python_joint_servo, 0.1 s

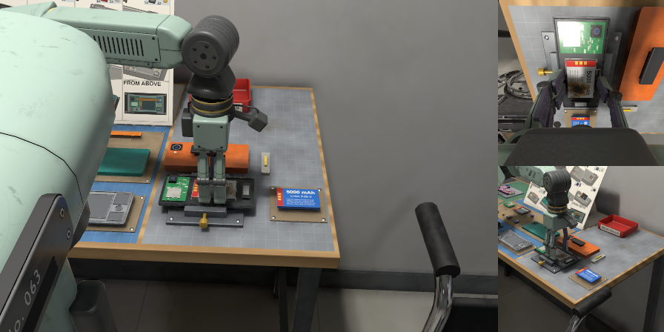R joints -25 108 74 126 66 92 -12, 492 -243 47, 0 0 -100, 100 -4 0, 56. Torso joints 527. Base. Camera -126 -280 559, 79 -3 -61, -2 -100 3
arm.servo_j([-0.437, 1.888, 1.288, 2.199, 1.150, 1.606, -0.202])
arm.gripper.move(0.056)
torso.move(0.527)
base.move(0.000, 0.000, 0.000)

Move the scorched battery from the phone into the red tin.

arm.servo_j([-0.438, 1.885, 1.295, 2.203, 1.156, 1.600, -0.203])
